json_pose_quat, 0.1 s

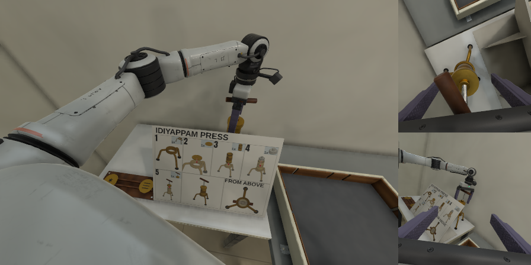R 328 -312 1178, 49 86 -15, 87 -47 17, 128. L 583 120 1010, 0 0 -100, -99 -11 0, 128. Base. Head 30 45. Camera 141 40 1360, 62 35 -70, 49 -87 0
{"right": {"position": [0.328, -0.312, 1.178], "rotation": [0.275, -0.620, -0.436, -0.592], "gripper": 0.128}, "left": {"position": [0.583, 0.120, 1.010], "rotation": [0.001, -0.745, 0.667, -0.001], "gripper": 0.128}, "base": [0.000, 0.000, 0.000], "head": [0.518, 0.779]}

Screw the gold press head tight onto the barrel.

{"left": {"rotation": [0.002, -0.882, 0.471, -0.001]}}
